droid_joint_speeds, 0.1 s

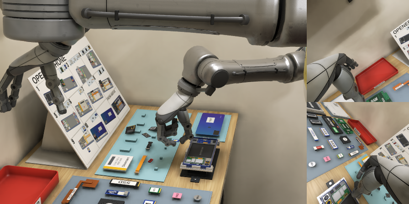R joints -7 45 -21 125 32 -71 15, 427 -334 82, -19 -6 -98, 91 37 -20, 1, tips 18 38 121, 19 63 122, 7 47 79, -11 43 71. L joints 89 32 -83 85 -123 70 -101, 675 -28 309, 0 0 -100, -100 0 0, 104, tips 9 10 133, 25 -112 135, 6 -113 135, -11 -113 131. Torso joints 882. Base. Camera 195 876 736, 22 -89 -39, -97 -23 -2

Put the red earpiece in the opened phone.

[0.65, 0.30, -0.27, -0.78, 1.19, 0.43, -1.64, 0.96, 0.000, 0.000, 0.000, 0.000, 0.000, 0.000, 0.000, 0.000, 0.000, 0.000, 0.000, 0.000, 0.01, -0.01, 0.00, 0.01, 0.00, 0.02, 0.02, 0.00, 0.000, 0.000, 0.000, 0.000, 0.000, 0.000, 0.000, 0.000, 0.000, 0.000, 0.000, 0.000, 0.000, 0.000, 0.000, 0.00]
